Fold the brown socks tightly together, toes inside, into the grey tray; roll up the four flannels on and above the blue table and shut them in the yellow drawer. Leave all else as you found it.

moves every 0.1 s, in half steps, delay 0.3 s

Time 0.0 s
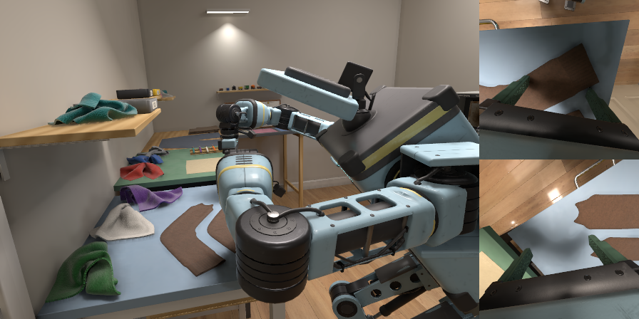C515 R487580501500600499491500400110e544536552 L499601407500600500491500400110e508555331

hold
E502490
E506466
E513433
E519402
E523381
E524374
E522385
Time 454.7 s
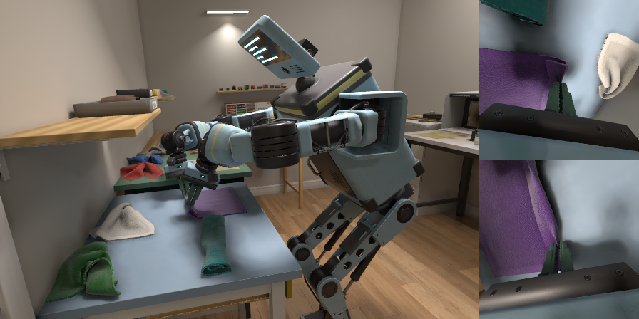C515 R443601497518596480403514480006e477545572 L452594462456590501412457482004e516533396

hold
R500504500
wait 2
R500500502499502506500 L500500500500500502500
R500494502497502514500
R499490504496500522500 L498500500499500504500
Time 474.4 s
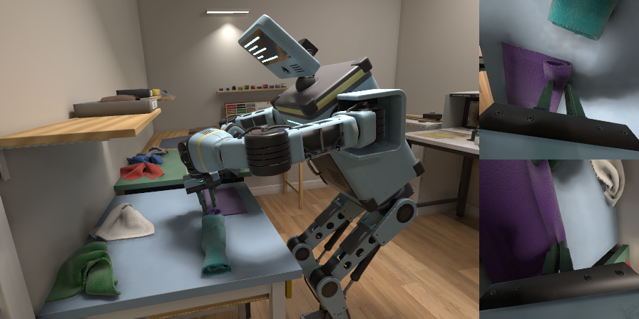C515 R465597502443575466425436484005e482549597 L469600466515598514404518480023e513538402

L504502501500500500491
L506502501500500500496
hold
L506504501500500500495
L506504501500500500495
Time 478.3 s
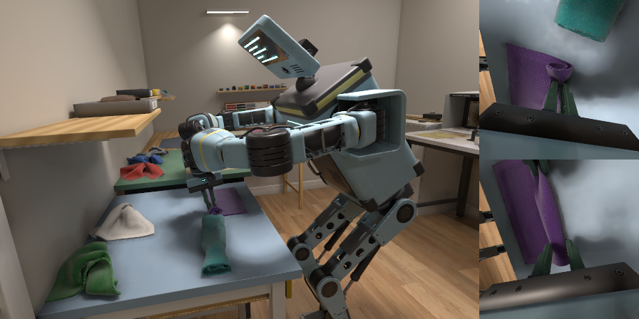C515 R461593501521596482404517480028e477542583 L470599466514598514404517479008e514538401

R498522500
R500518500
R500514500
hold
R500502498
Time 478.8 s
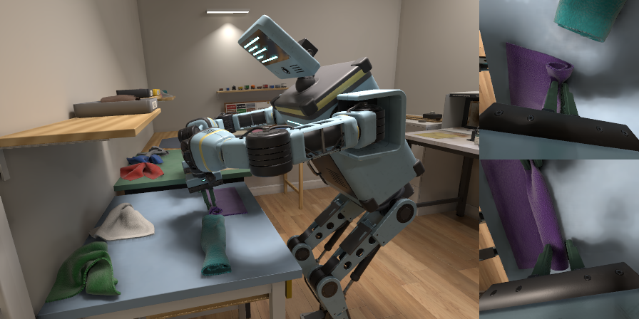C515 R460598501521596481404517480028e478544583 L470599466514598514404517479008e514538401

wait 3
R500502500
hold
R500504500
hold
hold
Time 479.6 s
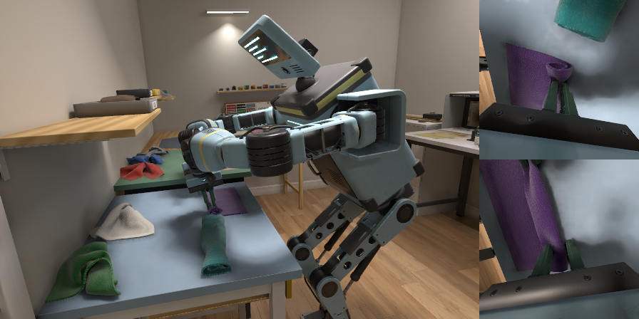C515 R460599501521596481404517480029e478545583 L470599466514598514404517479008e514538401

R500502500500500500494
R502502500
R504502499500500500494
R504502499
R504502501500500500491
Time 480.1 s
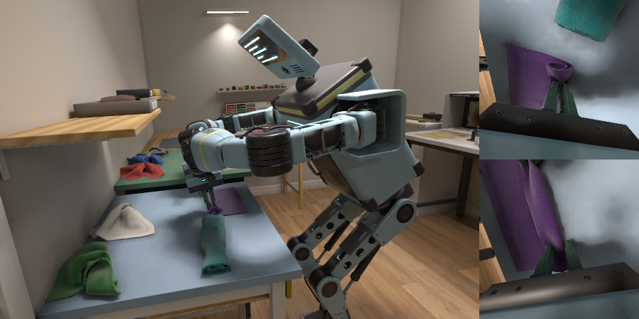C515 R460600501521596481404517480023e478545583 L470599466514598514404517479008e514538401

R504502501500500500491
R504504501500500500496
hold
R504504503
hold
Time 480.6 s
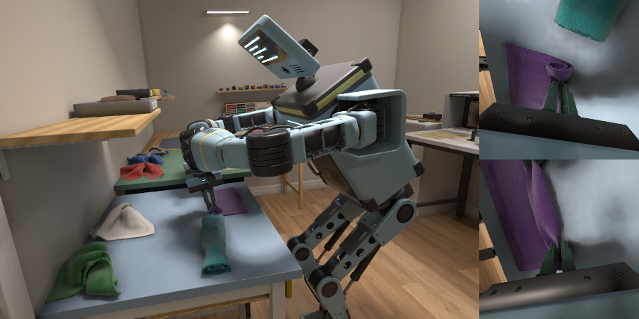C515 R461599501521596481404517480009e478545584 L470599466514598514404517479008e514538401

R504504501
R504504501
hold
hold
R500502502
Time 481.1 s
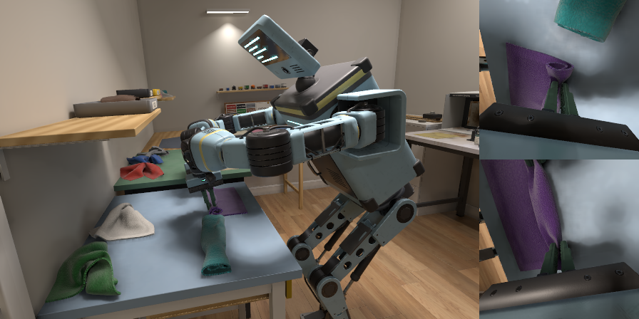C515 R462599501521596481404517480008e478545584 L470599466514598514404517479008e514538401

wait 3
R500498502501500504500 L502498500499502504500
R500492502500500510500 L502492500498502510500
R502486502498500518500 L504486503496502518500
R504482503498502522500 L504482503495500524500
R504482501495502525500 L504482501495500525500
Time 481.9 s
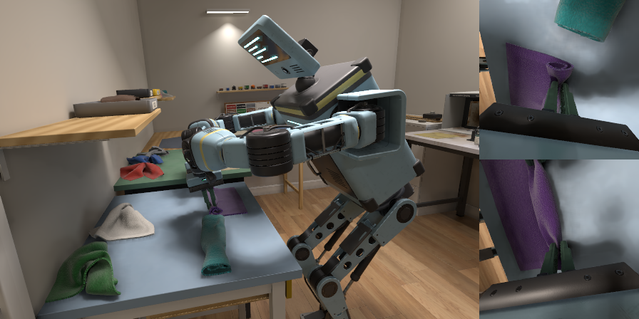C515 R462599501519596481403515479008e478545585 L471599466512598513403515480008e514537400

R506486501495500525500 L506486501495500525500
R508488502495500525500 L506488501495500525500
R508490502494500527500 L508490502494502527500
R508494502494500527500 L510494502494500527500
R509498504494500527500 L510498502494500527500e508490489
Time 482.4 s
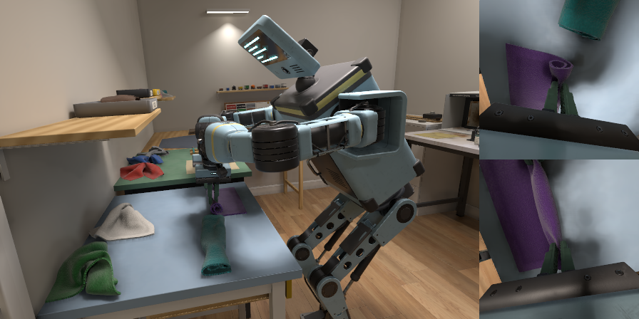C515 R464594502495597477402490480008e479542591 L472594467488599508403490480008e517533395

R512500502495500525500 L510500502492500527500
R512500502495500525500 L512500502492500527500
R512502502494500527500 L514500503494500527500
R514502503496498528500 L514500503495500525500
R514502503497500526500 L514504503495500525500
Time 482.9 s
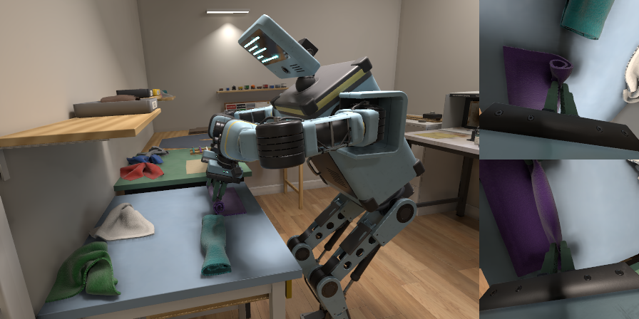C515 R466593502473592472407467481008e480542595 L475594467466594503407467481008e519532393

R514506503495500525500 L514506503494500527500
R514510503495500525500e502514502 L514510503494500527500
R514512503495500524500 L514512503495500524500
R512510502496500518500 L512512502497500516500e494512507
R510510502 L508510502498500508500
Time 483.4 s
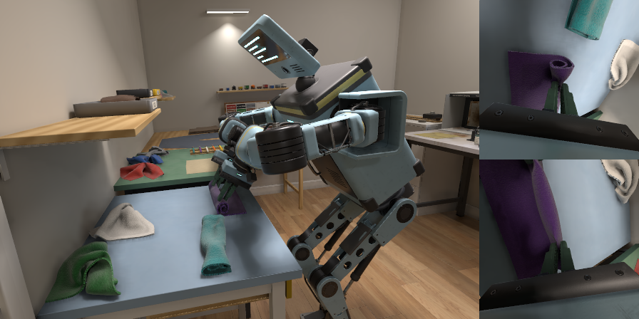C515 R470595503452581468419445483008e482545597 L478595468444583499419444484008e519534393

R504506501500500502500 L504506501499500504500
hold
R500502500
hold
hold
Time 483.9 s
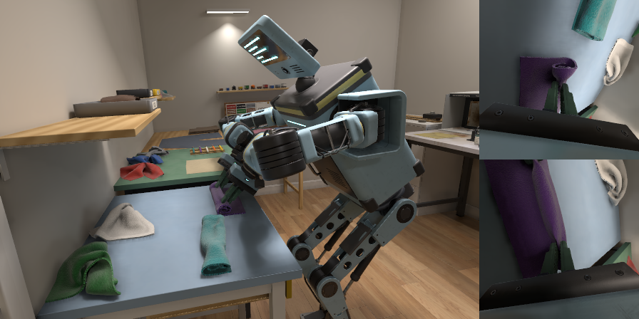C515 R472597503443575466425436484007e482549597 L481597468436576498425436485007e518538394

hold
hold
L498500500
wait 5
R494500499 L494500499
R488500498 L488500498
R482498496500500502500 L482498496
R478498496 L478496496
R476496495 L475498495
R476498495 L476498495500500502500
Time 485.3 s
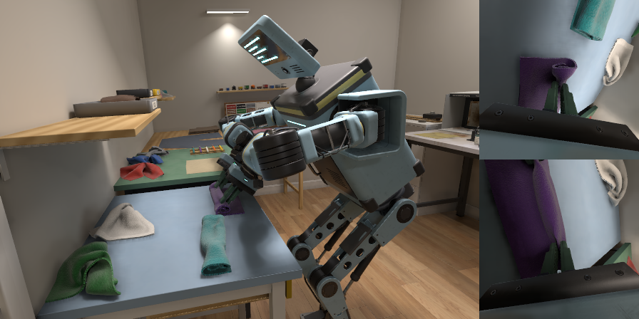C515 R471597503444575466425436484007e482548597 L479597468436577498425436485007e518537394

R475498495 L476498495
R475498495 L477500493
R476500495 L477500493
R476500495 L476500495
R476500495 L476500495
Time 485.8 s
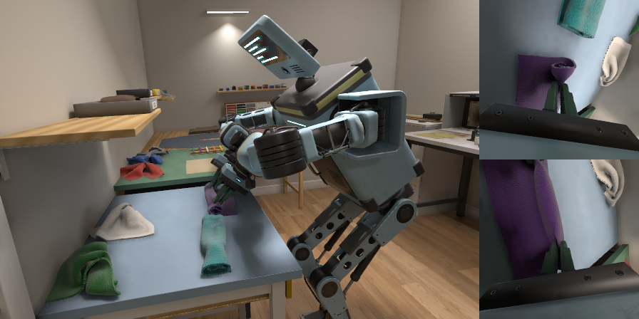C515 R465596502443575466425436484007e482548597 L473596467435576497425436485007e519537394

R476500497 L476500495e497492505
R476500495 L475500495
R478500496 L478500496
R488502498 L486500497
R498504500 L498502500
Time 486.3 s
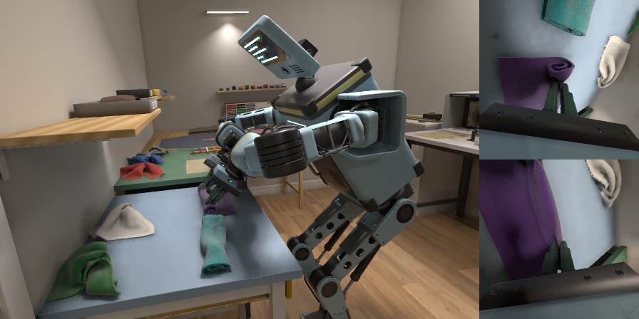C515 R458596500443575466425436484007e482547596 L466596465435576497425436485007e519536394

hold
hold
hold
L500502500500498500504
L500500500500498498510
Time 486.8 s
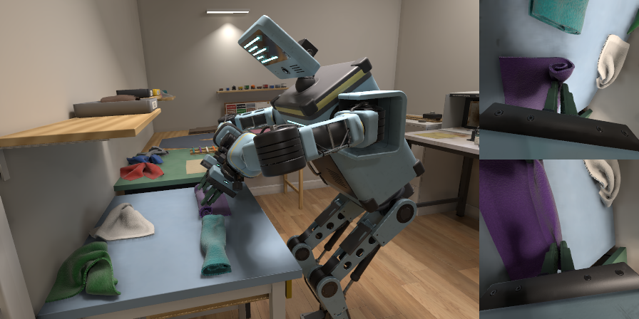C515 R456597500443575466425436484007e482547596 L464597465435576497425436485007e519536394

L500500500501500496500
L500498500501500496497
L500498500502500492500
L500500500503500486503
L502500500504500478500
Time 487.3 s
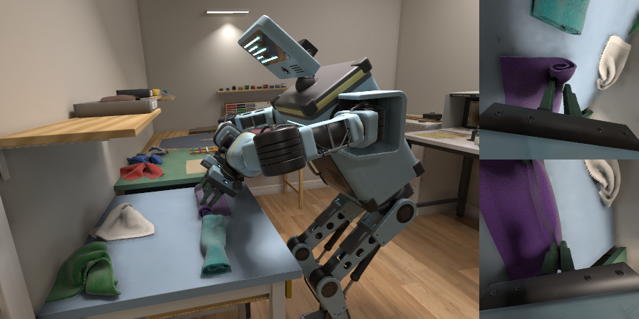C515 R456597500443575466425436484007e482547596 L464597465437578497424437484017e518536394

L506498501506500471506
L506494501507500467500
L504494501507500467505
L504490501507500467500
L504486501507500467500e491484513
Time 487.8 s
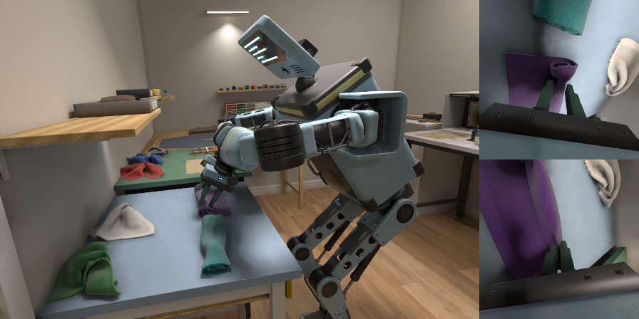C515 R456597500443575466425436484007e482547596 L465596465453588500413454482026e518533394

L498480500507500467500e491484513
L494480499507500467500e489492516
L490486498507500467500e485500521
L486494497506500469500e482502527
L480496496508500471500
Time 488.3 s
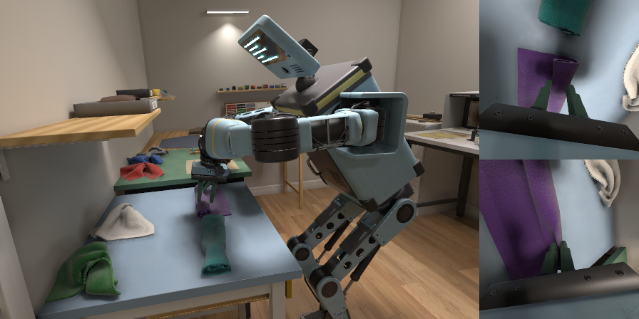C515 R456597500443575466425436484007e482547596 L465592465483598507403484479031e517529396

L480500496508500473500
L482500496504500478500
L488500498503500486500
L494500499501500494500
L498500500
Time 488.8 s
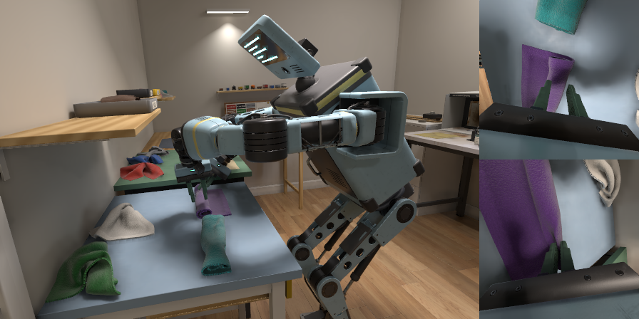C515 R456597500443575466425436484007e482547596 L461591464510599513403513479031e512531403

hold
R500500500
L500502500
L500506500
L500512500500500500497
L502518500
L502524500
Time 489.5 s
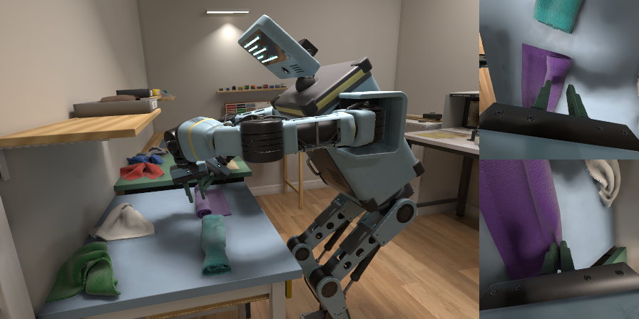C515 R456597500443575466425436484007e482547596 L459591464515598514404517480031e510532406

L502526500
L502526500
L500520500
L500516500
hold
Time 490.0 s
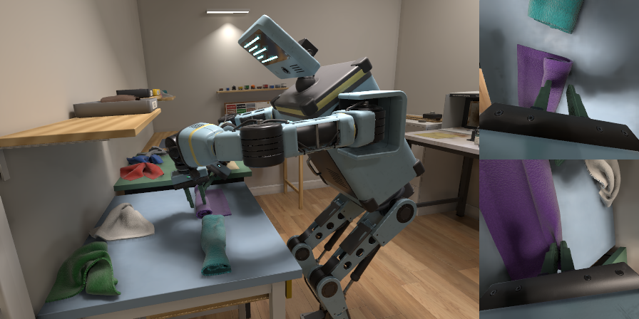C515 R456597500443575466425436484007e482547596 L460597464515598514404517480029e510535406

hold
hold
L500502500
hold
hold
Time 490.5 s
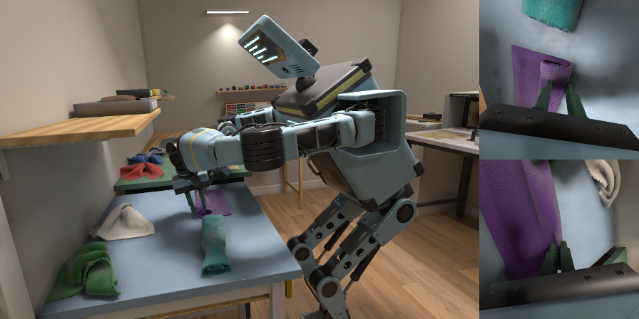C515 R456597500443575466425436484007e482547596 L460599464515598514404517480028e510536407

L500502500
hold
L500504500
L502502500500500500495
L504502501
L504502501500500500492
L504502501
L504502501500500500491
L504502501500500500491
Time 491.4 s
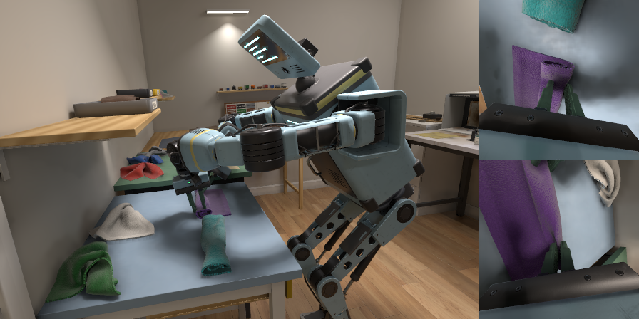C515 R456597500443575466425436484007e482547596 L461600464515598514404517480018e511537406

L504504499498500500496
L504504501
L504502501500500500495
L506502501500500500495
hold
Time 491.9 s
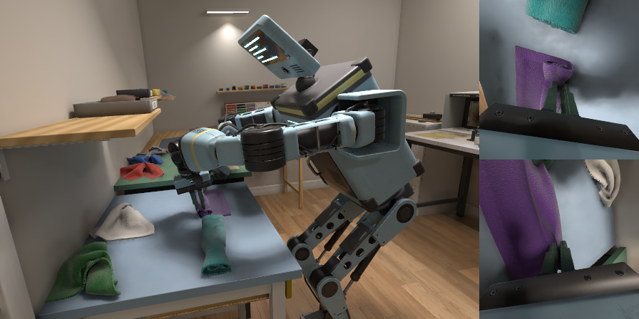C515 R456597500443575466425436484007e482547596 L461599464515598513404517480010e511537406

L502504500
hold
hold
L500504500500500498500
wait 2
R500500500500500500497
